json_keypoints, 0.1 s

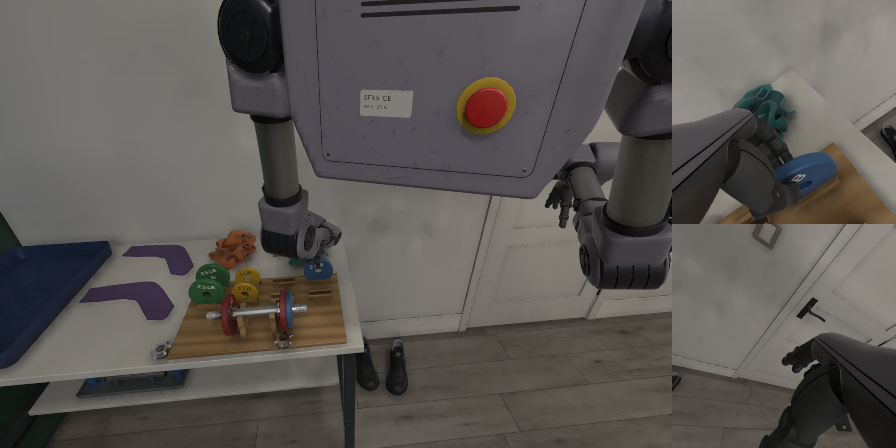R 531 -362 1147, 0 0 -100, 100 0 0, 96, tips 15 -12 123, 26 105 124, 5 106 125, -16 106 122, -40 102 103. L 429 337 902, -10 -4 -99, -91 -39 10, 22, tips 16 -29 123, 22 -67 125, 5 -66 125, -12 -65 122, -32 -66 109. Base. Camera -405 -18 1590, 82 28 -51, 31 -95 -2
{"right": {"points": [530.9, -361.5, 1266.8, 472.9, -361.6, 1146.8, 588.9, -361.6, 1146.8], "thumb": [15.0, -12.0, 123.1], "index": [25.9, 105.4, 124.4], "middle": [5.0, 106.3, 125.3], "ring": [-16.1, 106.2, 121.7], "little": [-39.7, 102.0, 103.2]}, "left": {"points": [440.1, 341.6, 1021.8, 409.6, 329.0, 904.5, 447.7, 345.4, 900.3], "thumb": [15.6, -29.4, 123.5], "index": [22.2, -66.5, 124.9], "middle": [5.0, -65.8, 125.0], "ring": [-12.3, -64.8, 121.9], "little": [-32.1, -66.4, 109.4]}, "base": [0.0, 0.0, 0.000]}

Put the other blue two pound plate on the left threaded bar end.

{"right": {"points": [530.9, -361.6, 1266.8, 472.8, -361.6, 1146.8, 588.8, -361.6, 1146.8]}, "left": {"points": [439.6, 341.7, 1021.0, 411.1, 330.0, 903.5, 445.4, 344.8, 899.7], "thumb": [15.1, -29.8, 124.0], "index": [22.4, -63.6, 125.3], "middle": [5.0, -61.5, 125.2], "ring": [-11.3, -58.6, 121.9], "little": [-31.1, -61.1, 109.4]}, "base": [-0.1, 0.1, 0.000]}
